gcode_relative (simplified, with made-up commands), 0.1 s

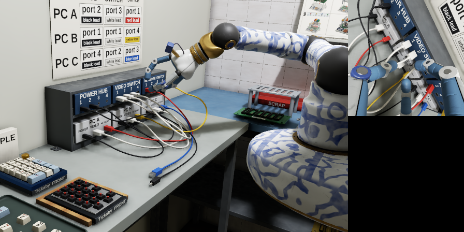R 555 27 167, 73 31 -61, 54 -81 24, 35, tips 0 -26 146, 22 13 146, -22 13 147. Base. Camera -35 862 383, 50 -82 -29, -84 -54 6

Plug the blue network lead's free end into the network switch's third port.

G91 G1 X-18.3 Y16.6 Z-1.2 A-1.3 B0.3 C6.2 S36.0
